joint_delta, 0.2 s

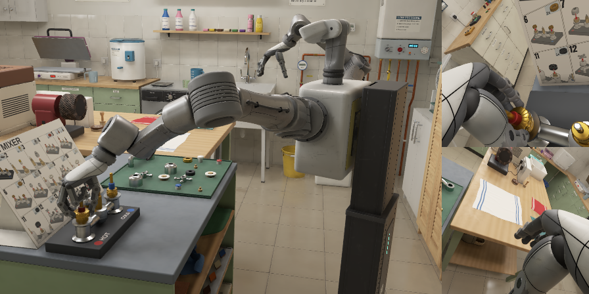R joints 26 98 16 111 -84 93 -150, 445 -400 1238, 0 0 -100, 100 0 0, 104, tips 9 -10 133, 25 112 135, 7 113 135, -11 113 131. L joints 75 108 -101 117 52 -62 103, 502 654 975, 0 1 -100, -49 -87 0, 31, tips 14 -25 134, 26 -72 135, 6 -73 134, -11 -45 61. Torso joints 699. Base. Camera -352 1360 1464, 49 -82 -28, -85 -52 2

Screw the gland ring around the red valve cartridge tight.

R501501498500500499500500 L468552499487509730233485t502469490i498517495m499515494r500499499 B500500500
